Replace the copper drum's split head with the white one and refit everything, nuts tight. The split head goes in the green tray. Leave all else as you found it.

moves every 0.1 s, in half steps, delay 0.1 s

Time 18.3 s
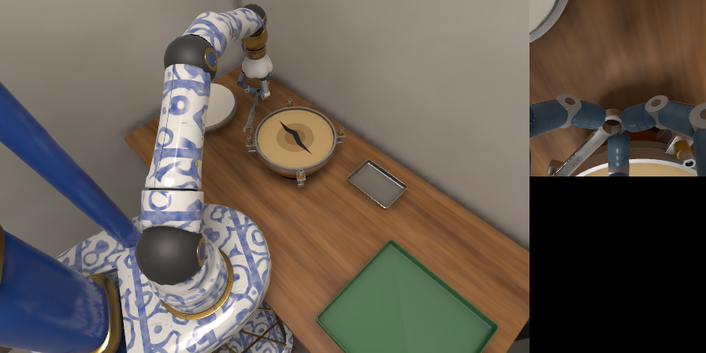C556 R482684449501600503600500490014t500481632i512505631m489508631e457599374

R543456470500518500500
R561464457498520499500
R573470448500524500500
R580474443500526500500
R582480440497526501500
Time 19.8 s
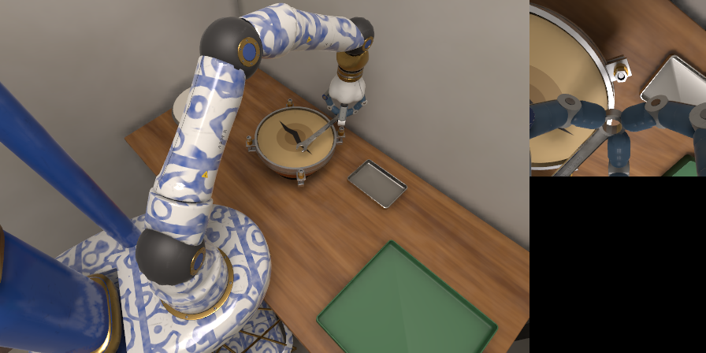C556 R544674403502600502569500428014t500481632i512505631m489508631e482584358

R530544476500512500500
R513546489500506500500
R505536496
R498520499
hold
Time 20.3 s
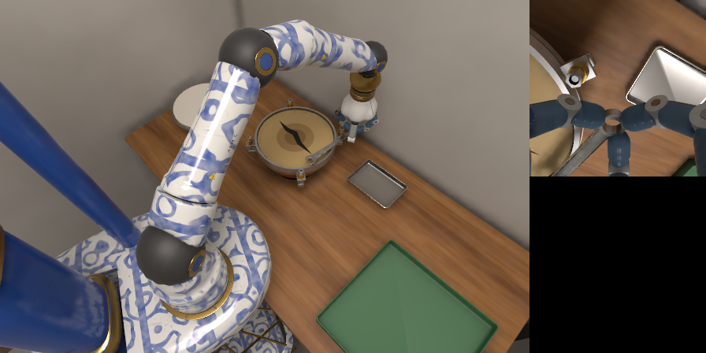C556 R549684400503600502565500424014t500481632i512505631m489508631e486588359

hold
hold
hold
R495506492
R491512488500502500500
R489512484
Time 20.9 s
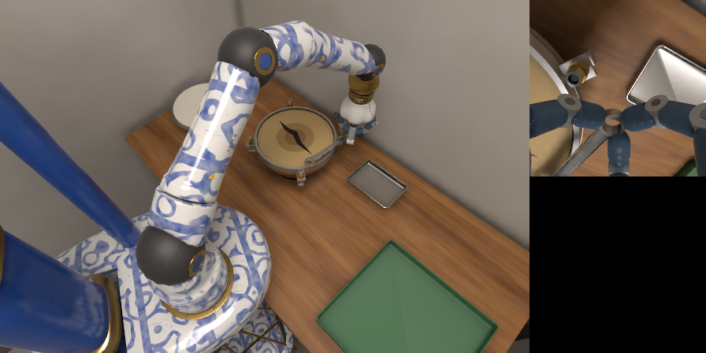C556 R548685399503600502564500424014t500481632i512505631m489508631e486588359

R487508483
R485504482i490489491
R485500482
R487498483
R488500486
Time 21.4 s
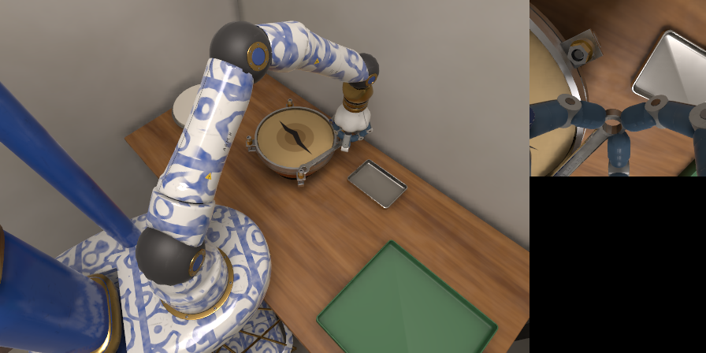C556 R544687394503600502564500423014t500481632i512505631m489508631e483584357

R492500490
R498498496499500502500
hold
R500500500
R499500502
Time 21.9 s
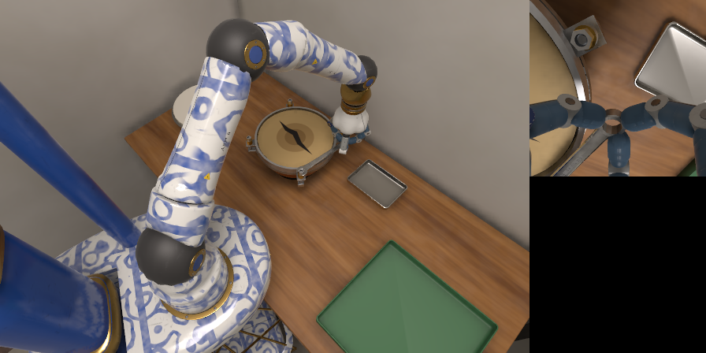C556 R543687393503600502564500423014t500481632i512505631m489508631e482583356

R491500511500490500500
R482500522500478500500
R472498532502468501500
R464498537502462501500
R455498541500458500500
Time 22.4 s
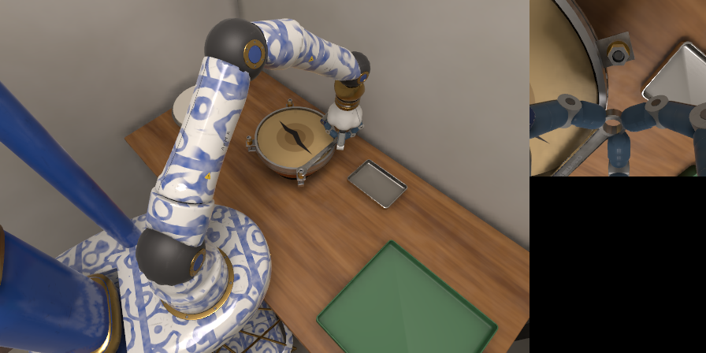C556 R539687398502600503577500436014t500481632i512505631m489508631e482583357

R449498539500454500500
R445498534501452503500
R446498528501454503500
R451498520500460500500
R457498514500466500500
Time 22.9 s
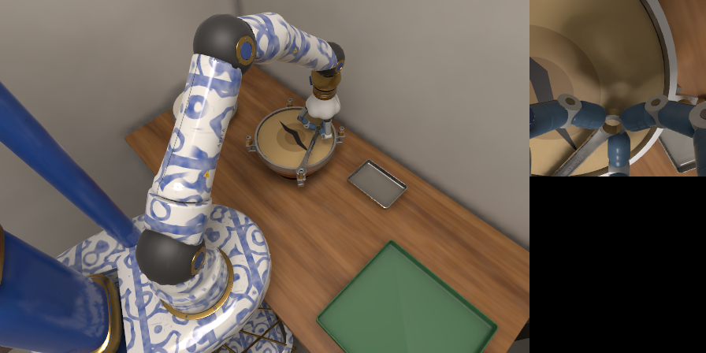C556 R524687408501600503597500478014t500481632i512505631m489508631e476581358

R466500510501474503500
R477498507500482500500
R487498502500490500500
hold
hold
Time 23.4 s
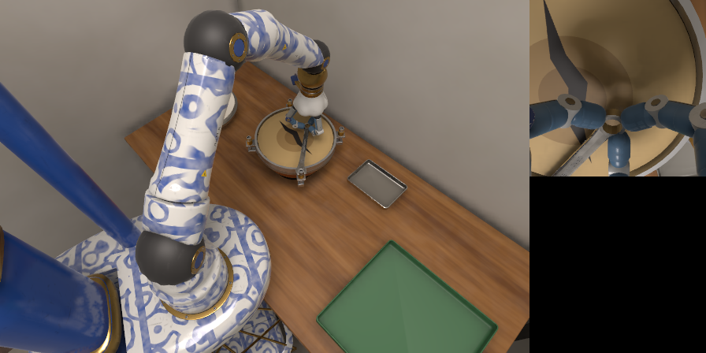C556 R518687410500600504600500493014t500481632i512505631m489508631e475580357

hold
hold
R504500512500504500500
R508498526500508500500
R505490535
R499482537500500500500
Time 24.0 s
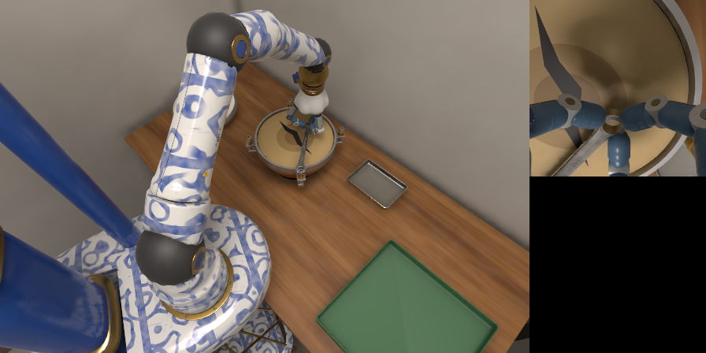C556 R519687413500600504599500490014t500481632i512505631m489508631e475581359

R497478524500486500500
R495476509500472500500
R491470504500460500500
R484468507500450500500
R478470513500444500500
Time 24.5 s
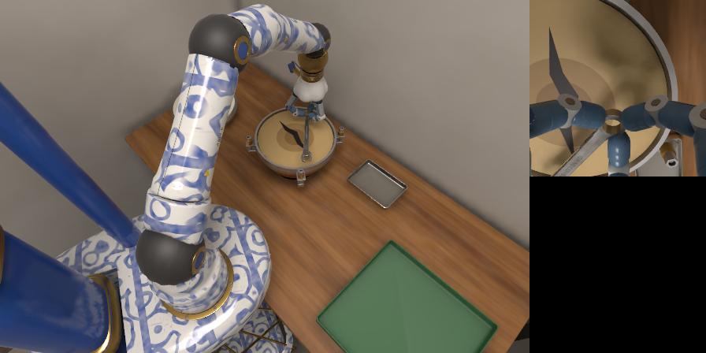C556 R518681418500600503600500508014t500481632i512505631m489508631e475582359

R472474516502444501500e493492496
R467478520502444501500
R463484520499442502500
R464492518499442502500
R464496521500442500500
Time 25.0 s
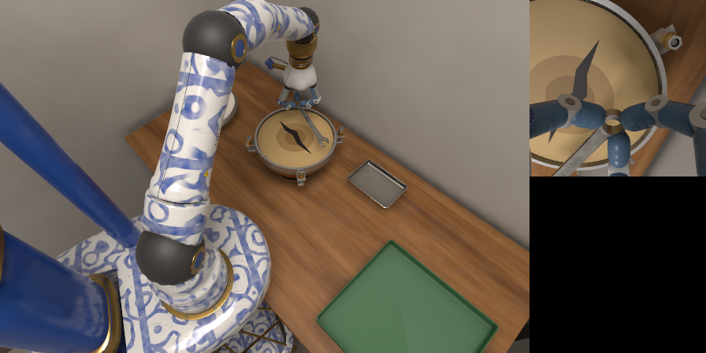C556 R509675423498600503577500563014t500481632i512505631m489508631e474580358

R464500521500442500500
R465508519500446500500
R474522512500456500500
R484536507500470500500
R493540503502484501500
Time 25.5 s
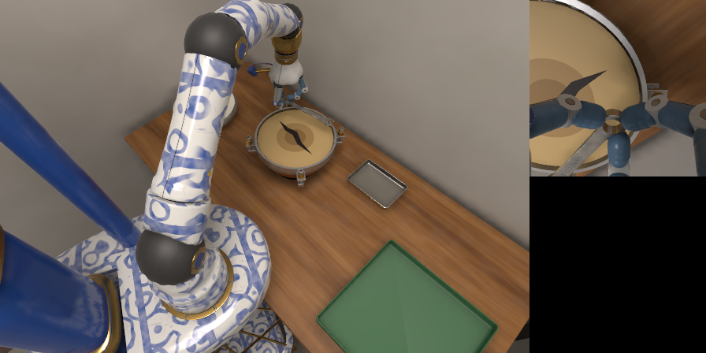C556 R501677428497600501541500591014t500481632i512505631m489508631e474582360

R497536501
R498522499500500500500
R500506500
hold
hold
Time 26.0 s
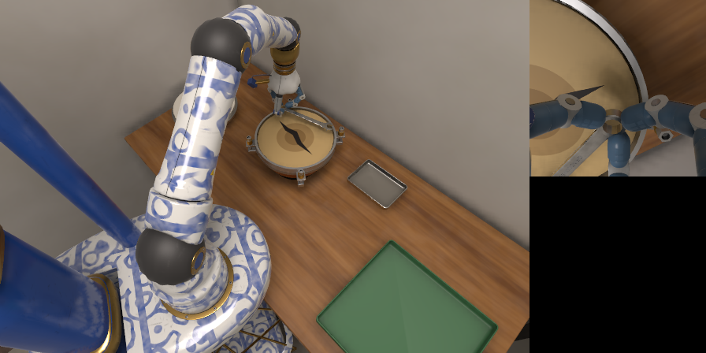C556 R500684428497600501534500594014t500481632i512505631m489508631e475585362

R507506500
R514512499500498500500
R520510498
R523506497
R523502497
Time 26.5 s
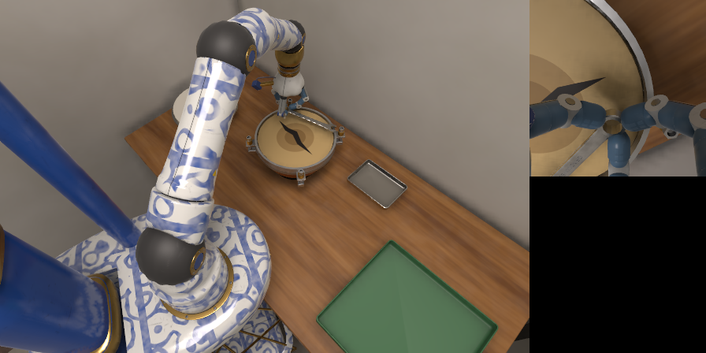C556 R503686428496600501533500594014t500481632i512505631m489508631e477587362

R521500496
R519500495
R519500495
hold
hold
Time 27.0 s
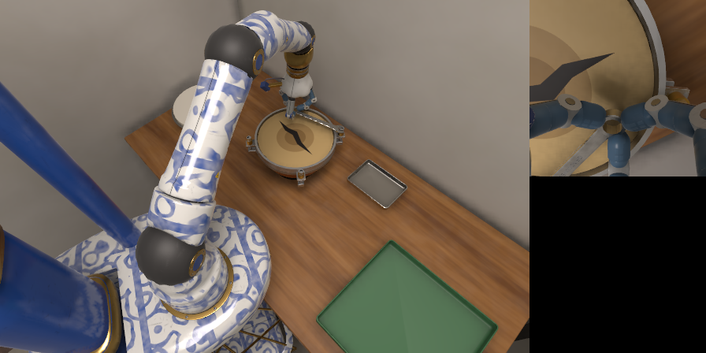C556 R509687427496600501533500594014t500481632i512505631m489508631e480588362

hold
R494498487500490500500
R490498473500478500500
R487498460501468498500
R486498450500462500500
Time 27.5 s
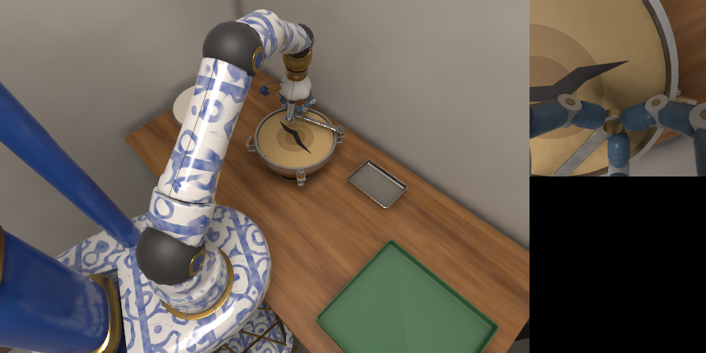C556 R507687424497600501523500597014t500481632i512505631m488508631e480586360

R490496443500458500500
R495498439498454499500
R498498436498452499500
R505498438500454500500
R509498445499460502500
